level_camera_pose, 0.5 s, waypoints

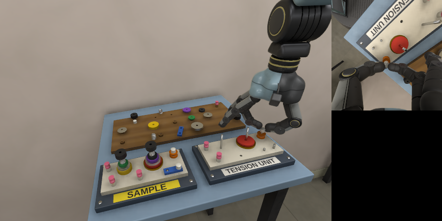R 254 323 422, -4 100 3, -85 -6 53, 6, tips 0 -16 158, 30 106 171, 0 13 160, -30 105 171. Base. Camera 382, -4 50 87, 100 8 0
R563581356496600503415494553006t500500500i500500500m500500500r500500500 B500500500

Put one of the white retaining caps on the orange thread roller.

R563583356496600503415495553000t500503499m500496498
